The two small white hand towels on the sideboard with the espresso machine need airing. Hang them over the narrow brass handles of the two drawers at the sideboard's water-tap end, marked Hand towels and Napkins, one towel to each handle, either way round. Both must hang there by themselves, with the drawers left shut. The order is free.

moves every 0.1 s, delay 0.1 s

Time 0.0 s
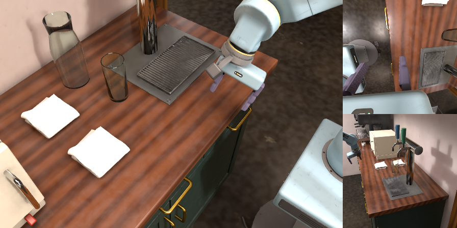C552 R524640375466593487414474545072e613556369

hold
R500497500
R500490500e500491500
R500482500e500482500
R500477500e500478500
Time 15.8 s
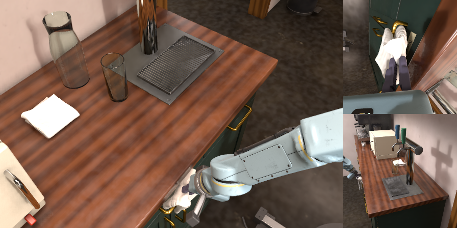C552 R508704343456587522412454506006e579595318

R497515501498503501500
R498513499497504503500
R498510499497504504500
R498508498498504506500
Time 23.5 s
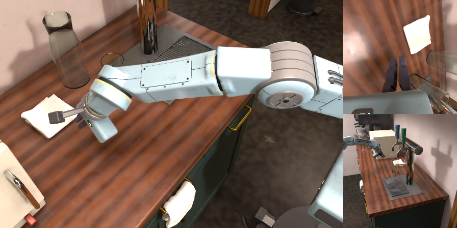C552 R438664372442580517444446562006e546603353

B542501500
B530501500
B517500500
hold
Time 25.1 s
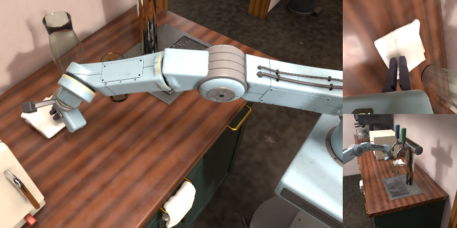C552 R416681388443580517446447565006e525621370

hold
hold
hold
hold
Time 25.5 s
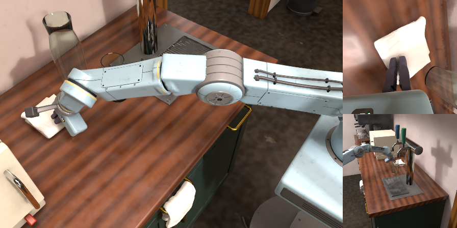C552 R416683388442580517446447565006e524623370

hold
R500501500
R500504499
R501506499
R501506500
R500506500
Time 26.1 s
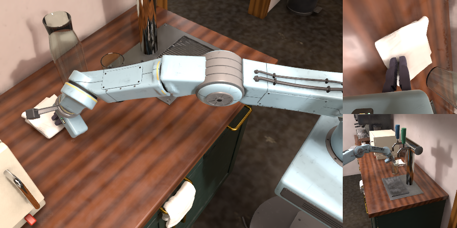C552 R416685388442580517446447565006e524623370

R500507500
R500507500
R500500500
hold
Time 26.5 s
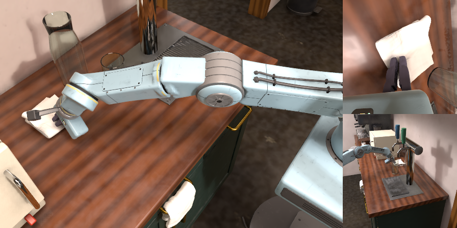C552 R416686388442579517446447565005e524624370

R500501500
hold
hold
hold
R506502495498499497500
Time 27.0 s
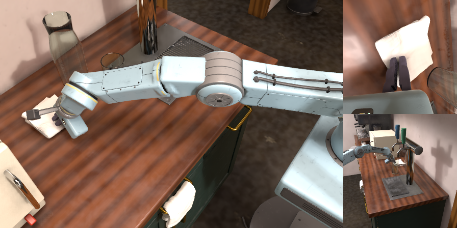C552 R416686388442580517446447565005e524624370

R512502490495498493500
R516502487494498491500
R517503486494498491500
R519502485493497491500
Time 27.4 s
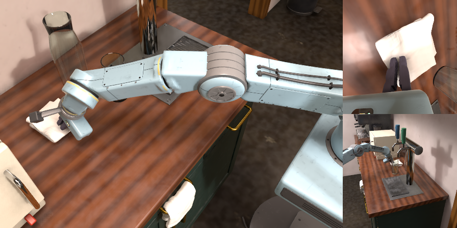C552 R421686384450586510440457567005e525620370

R519503485493497490500
R519503485493497490500
R519503484493498490500
R519502484493498490500
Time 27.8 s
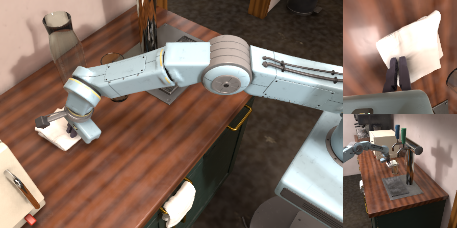C552 R430687377462592499432473568005e526615370

R519502484493497490500
R518501485494497491500
R515498487495498492509
R508492490497499495500
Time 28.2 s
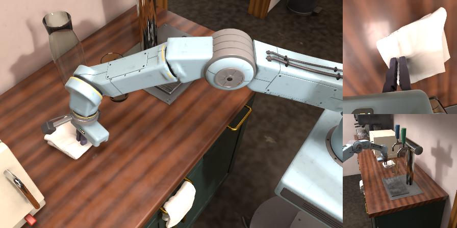C552 R438687371475596489427489567005e527611371

R501487495499499498540
R499488498
R499494500
R500498500
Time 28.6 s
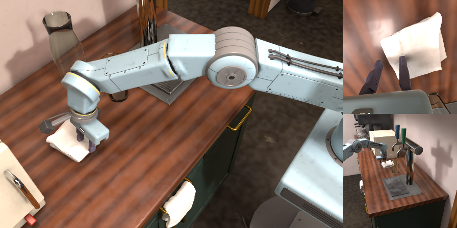C552 R439682369478597487426492566043e528610370

hold
hold
hold
R499501500500496501500
R499502500500493501500
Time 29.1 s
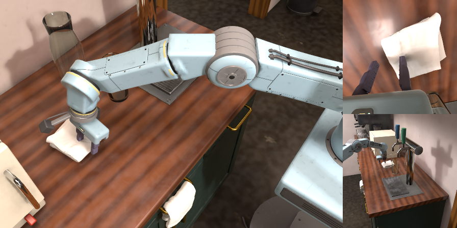C552 R439682369478597487426492566046e528609370

R499502501500492501500
R499502500500493500500
R500501500500496500500
hold
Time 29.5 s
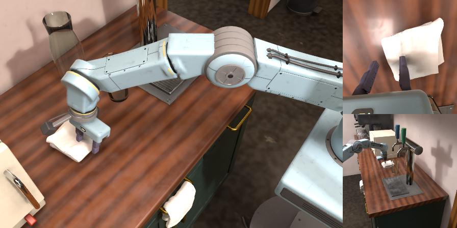C552 R438683369479597485419491558046e528611372

hold
hold
hold
R500501500500499500500
R500503500
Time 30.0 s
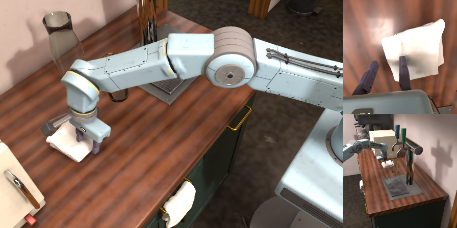C552 R438683369479596484418491557046e528611372

R500505501
R500505500
R500505500
R500506500
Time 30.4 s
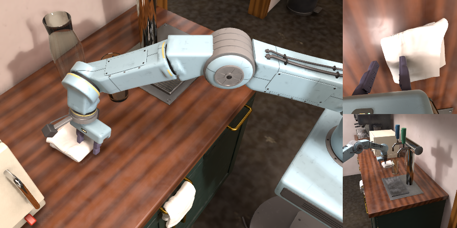C552 R438685369479596484418491556046e527612372

R500506500
R500506500
R500506500
R500506500
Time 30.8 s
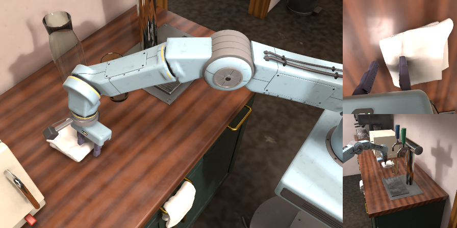C552 R438687369479596484418491556046e527613372

R500507500
R500500500
hold
hold
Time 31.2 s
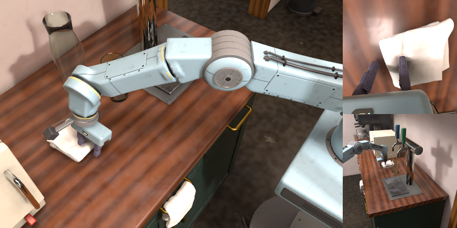C552 R438687369479596484418491556046e527613372

hold
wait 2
R501502499500500499486
R502502499501500499472
R503502498
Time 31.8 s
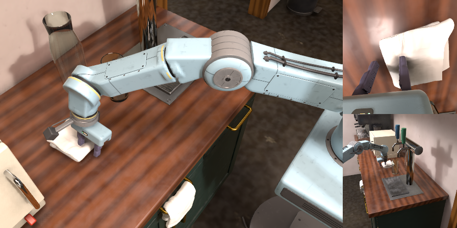C552 R438687369479597484418491556045e527613372

R503502498500500500474
R503502498
R503503498500500499490
R503502498
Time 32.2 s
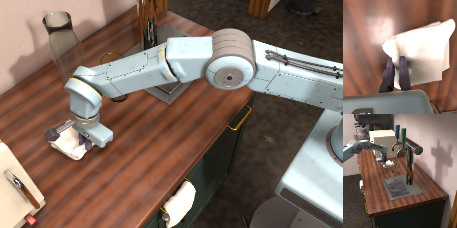C552 R440687368479597485418491556010e527612372

R502502498
hold
R501502499
hold
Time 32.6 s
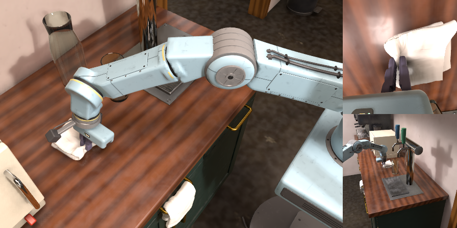C552 R440687368479597485418491556007e528611371

hold
hold
R501492499
R502480498
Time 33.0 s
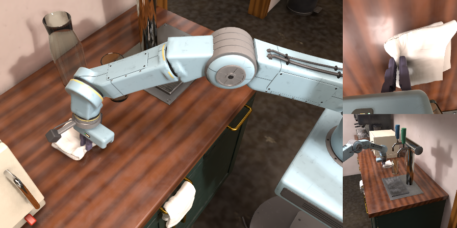C552 R440687367480597485418491556007e528611371

R505469496501499501500
R508464494503499503500
R514462489506499505500
R520465484509499507500
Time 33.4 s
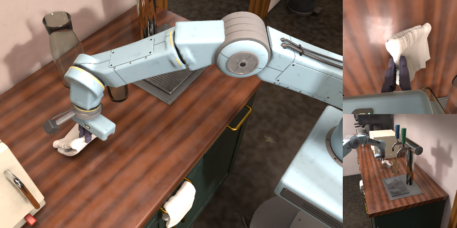C552 R443674365477596488418487555007e531601369

R524466481510498509500
R524470482510498509500
R519477486508499507500
R512485490506499504500
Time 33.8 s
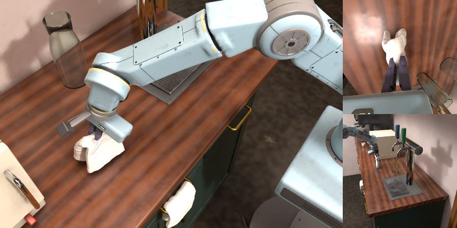C552 R453660358465594500419469550007e544580359

R505493496503499502500
R502498499501500501500
hold
hold
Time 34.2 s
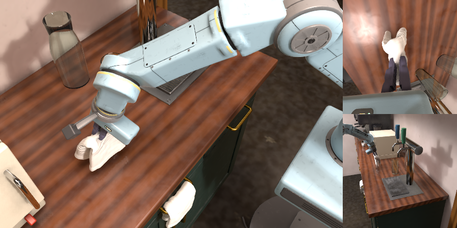C552 R456657356462593503420465548007e549575355

hold
B496500500
B487499500
B475499500
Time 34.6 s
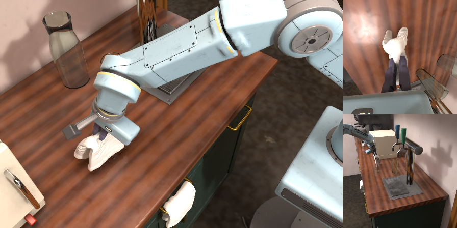C552 R456657356462593503420466548007e549575355

B463500500
B453500500
B446500500
B441500500
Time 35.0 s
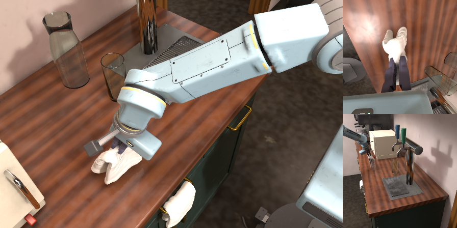C552 R470657345462593503420466548007e561575346

B439499500
B439499500
B444500500
B450500500
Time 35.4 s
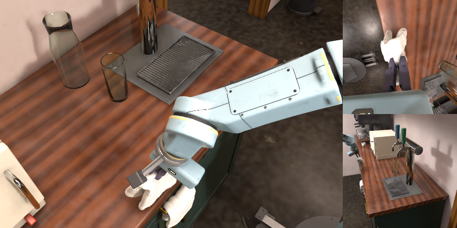C552 R492657329462593503420465548007e582575330

B458500500
B469500500
B481499500
B492500500
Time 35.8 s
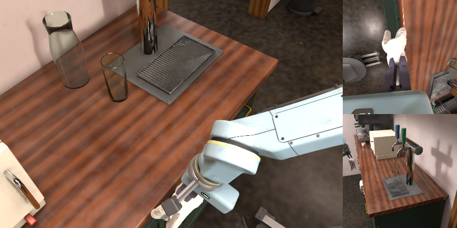C552 R505657318462592503420465548007e597575318

hold
hold
hold
hold
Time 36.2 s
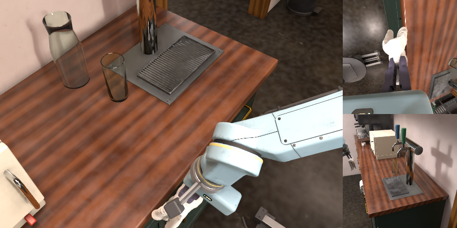C552 R506657318462593503420466549007e599575317

hold
hold
R500500500500500500500
R504502504501500500500
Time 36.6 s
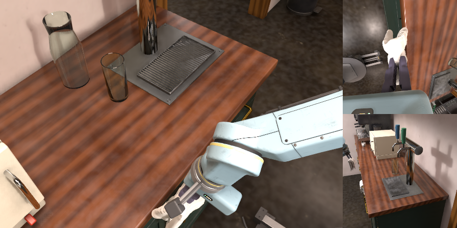C552 R506657318462593503420466548007e599575317

R511504513503500499500
R519507522505499498500
R526510531506499498500
R531512537507499497500
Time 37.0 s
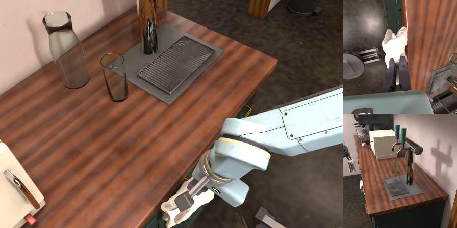C552 R512660325464593508418465546007e601573318

R533512539508498497500
R534514538509498497500
R533513538508499497500
R533513538508499496500
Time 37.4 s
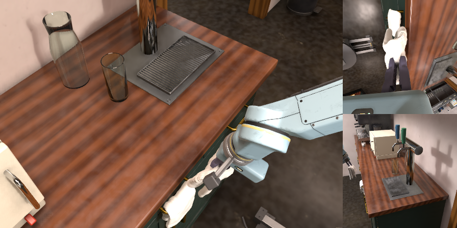C552 R526665342468593518416463540007e605568321

R533513539508499496500
R532512538508499497500
R533512538509499497500
R533512537508499497500
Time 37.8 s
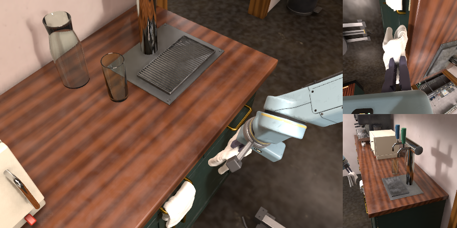C552 R540671359472592528414463534007e607566323

R532513537508498497500
R533513539508498497500
R531513537507499498500
R530515536505498499500
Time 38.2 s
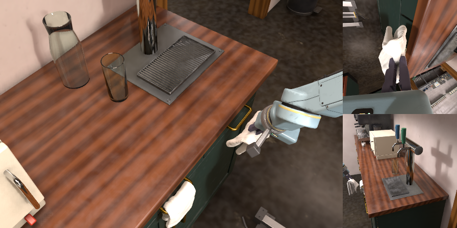C552 R554677376475589538411463528006e606567324

R528517534502497501500
R526518532500496503500
R524519530498496504500e500505541
R522520528496496505500e503506547
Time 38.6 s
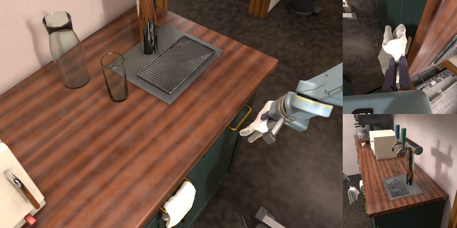C552 R566684391471587539411460523006e604569335

R522520528495495506500e506507552
R518517523495495505500e508507547
R514513518496497504500
R508508511498498503500
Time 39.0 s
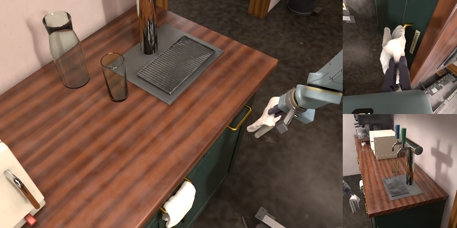C552 R574692402462587530413455521006e606572356

R503503504
hold
R500500500
hold
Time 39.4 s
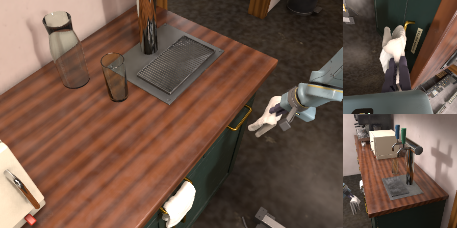C552 R576694404460587529414454520006e607573361

hold
hold
hold
hold
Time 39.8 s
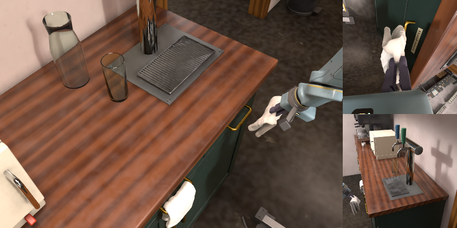C552 R576694404460587529414454520006e607573361

hold
hold
hold
hold
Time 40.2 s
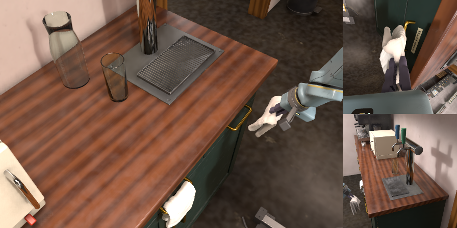C552 R576694404460587529414454520006e607573361

hold
hold
hold
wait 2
R493501509500497500500
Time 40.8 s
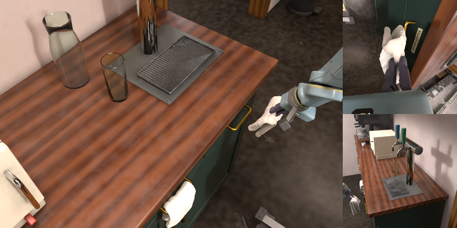C552 R576694404460587529414454520006e607573361

R486503518500493500500
R482504524500491501500
R481504523500490501500
R483507519500492500500
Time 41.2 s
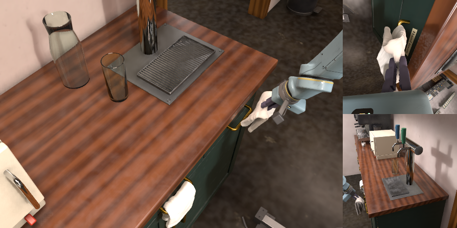C552 R569695411457587525412453512006e609576370

R487512515500494500500
R492515509
R496515505e489514503
R497516502
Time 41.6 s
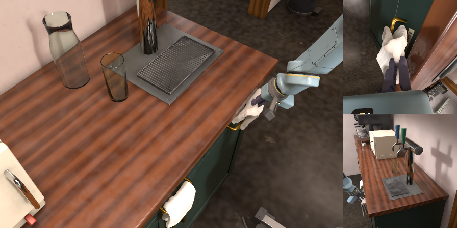C552 R564701417456587521412454506006e611582379

R497517501500501501500
R499518501500503502500
R499516500500504502500
R498513498499505502500
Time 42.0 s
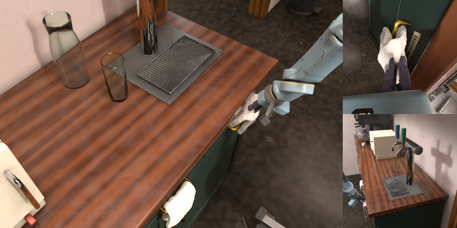C552 R563708417455586523413452509006e605588379

R498510498499506503500
R497508498500507505500
R496506498500507507500
R496505498501506508500
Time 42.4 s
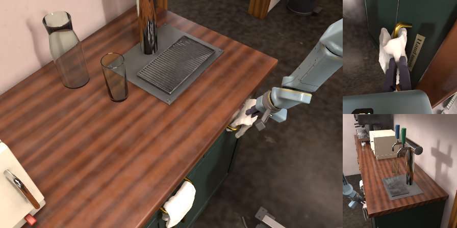C552 R562713417452584526417447517006e600593378

R497505499501506508500
R496505499501507509500
R496503499502506510500e491511496
R497503499502506511500e492512498
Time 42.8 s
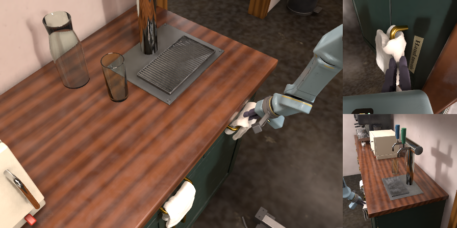C552 R561715416445577532426437524006e597597376

R497503500502506511500
R497502501503506511500
R497502501503506512500
R497502500504506513500
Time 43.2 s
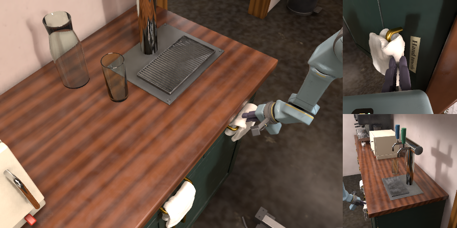C552 R559716416437566540439425527006e594602376

R498502501504505513500
R498502501505504512500
R498503501505504512500e497520508
R498502501504504511500
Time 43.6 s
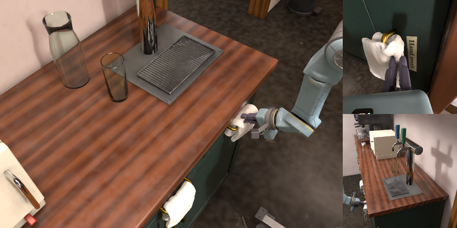C552 R558717417429551548456414526006e593609380

R498501500503503508500
R499501501502501504500
R499501500
hold
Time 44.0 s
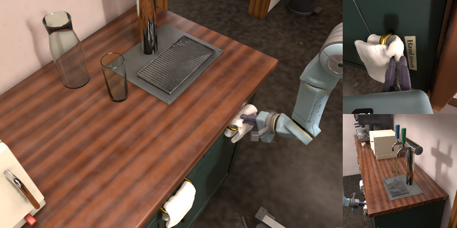C552 R558717417426543552465410524006e593614382

hold
hold
hold
R498497501
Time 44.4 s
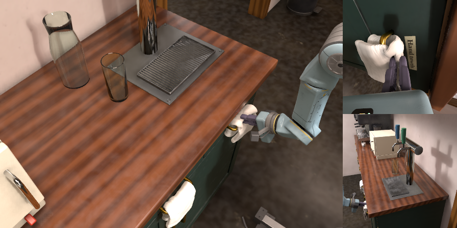C552 R558717417426543552465409524006e593614382

R496494502500500501510
R496492503500500501508
R496491503500500500513
R496492503
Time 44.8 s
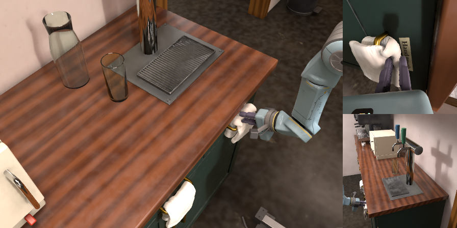C552 R557714417426542552466409524015e593612382

R496491502500500500516
R497491502
R497492502500500500512
R498495501
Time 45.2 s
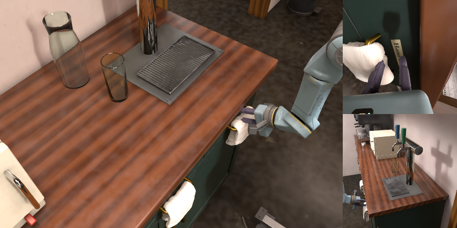C552 R555710418426542552466409524034e594608381

R500498500e498498496
R503502498
R505502496
R506502496
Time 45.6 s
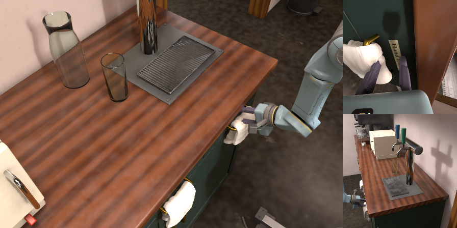C552 R555709418426542552466409524042e594607380

R506503496
R508501494
R512499491
R515495488
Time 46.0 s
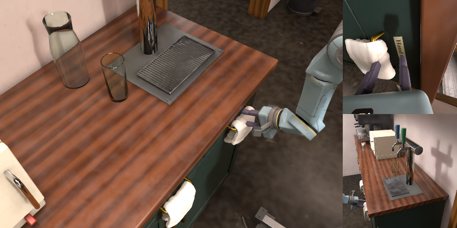C552 R559710416426542552466409524042e594607380

R517494486
R522492482e503492499
R526490480e504492500
R522491482e504493501
